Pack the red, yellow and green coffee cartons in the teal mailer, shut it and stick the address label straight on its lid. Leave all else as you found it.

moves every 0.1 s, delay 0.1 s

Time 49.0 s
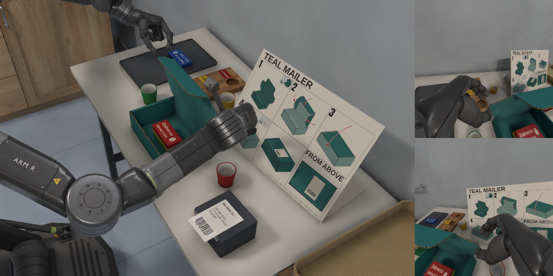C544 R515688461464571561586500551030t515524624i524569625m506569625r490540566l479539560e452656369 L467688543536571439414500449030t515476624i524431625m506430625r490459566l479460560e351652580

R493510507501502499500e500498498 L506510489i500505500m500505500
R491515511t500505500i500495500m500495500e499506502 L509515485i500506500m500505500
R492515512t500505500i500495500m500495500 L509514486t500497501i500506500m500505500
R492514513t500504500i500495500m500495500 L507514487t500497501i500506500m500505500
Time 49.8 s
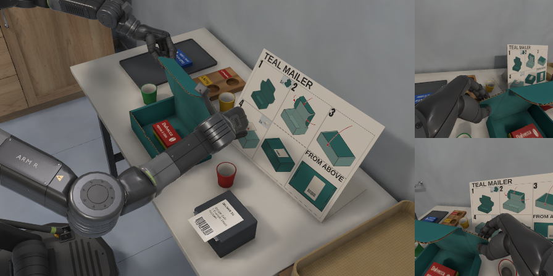C544 R510696468465571562587499549007t515535625i524557626m506557626r490540566l479539560e451659370 L472697535536570439413500450008t515467625i524445626m506443626r490459566l479460560e357659576

Rt500505500i500494500m500494500 L499499499t500494500m500506500
Rt500505500 Lt500494499
Rt500507497i499497498m500497497 Lt500496499i500504499m500501499
Rt501516493i498494496m500494495r500501498l501501498 Lt501488496i498508497m499505497r500500499l500500498
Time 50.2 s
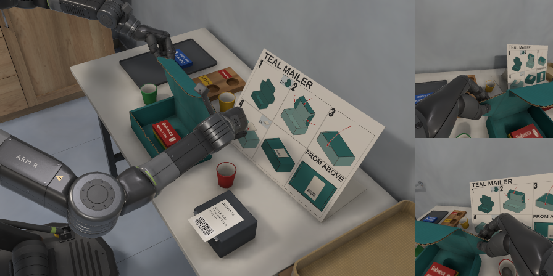C544 R510696468466571562587499549000t515538625i524553626m506553627r490540566l479539560e451659370 L472697535536570439413500450000t515463625i524448626m506448626r490459566l479460560e358659576

Rt502523490i497490495m499490494r500500497 Lt502480492i497512495m499509494r500500497
R498499498500504500500r500500497l501500497 L497499498501497500500t502477490i496513494m499510494l501500497
R496499497500508500500r500500497l500500497 L495499497501492500500r500500497
R493499496499513500500r500500497 L492499494500487500500i496514495m499510495r500500497l501499498
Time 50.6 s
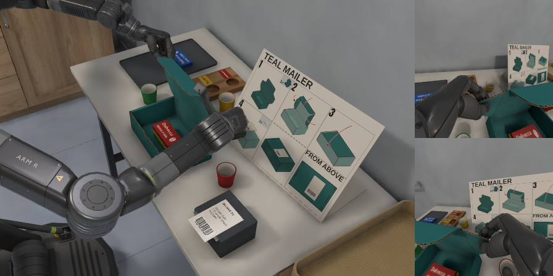C544 R510697468467571563588499547000t515540624i524552625m506553625r490540563l479539557e451659370 L472697535537571440415501448000t515461624i523449626m506448625r490459563l479460557e358659576

R491499495499517500500m499489494r500500497l500500498 L491500493500483500500l501500498e496515495
R489499495500519500500r500500497l501501498 L491500492500480500500r500500497l500500498
R488500496501519501500 L492500492500479500500
R488500498501519501500t504521491r500501498l500501498 L493500491500479500500t504477491i498512495m501512494r500499497l500500498
